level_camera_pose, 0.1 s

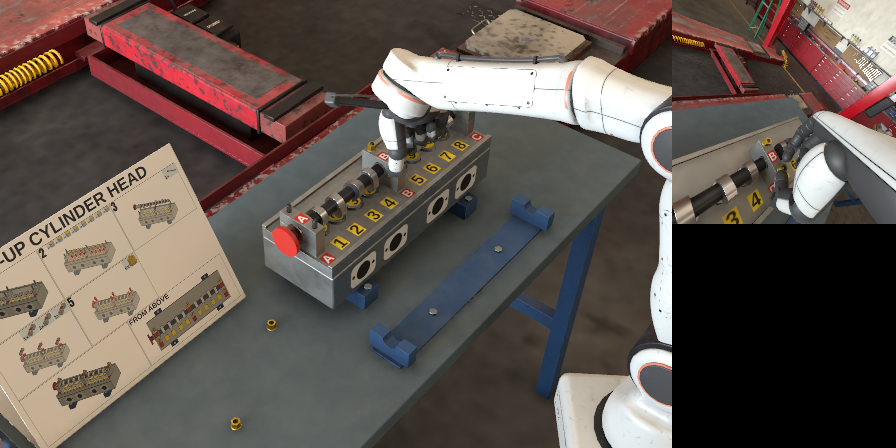R 109 992 1214, 1 100 0, 18 -1 98, 8, tips 25 45 154, 25 86 156, 9 62 101, -14 58 89, -31 57 80. Base. Camera 1178, 0 68 73, 100 0 0
R527748554501600500518499598008t500500500i500500500m500500500r500500500l500500500 B500500500

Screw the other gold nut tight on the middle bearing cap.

R527748554501600500518499598005t500503500i500499500m500500505r500499505l501499505
